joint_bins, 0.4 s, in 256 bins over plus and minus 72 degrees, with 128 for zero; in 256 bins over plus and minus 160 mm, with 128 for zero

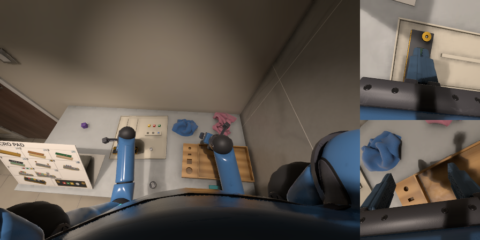R joints -6 -23 140 -8 -88 -145, 384 -214 162, 49 -9 -87, -47 -86 -18, 94. L joints -2 -1 101 -29 -96 -100, 445 310 52, 7 48 -87, 99 -14 1, 2. Torso joints 708. Base. Camera 99 -9 840, 53 -7 -84, -14 -99 0

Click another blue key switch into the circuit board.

128 128 128 128 128 128 255 128 128 128 128 128 128 42 128 128 128 128
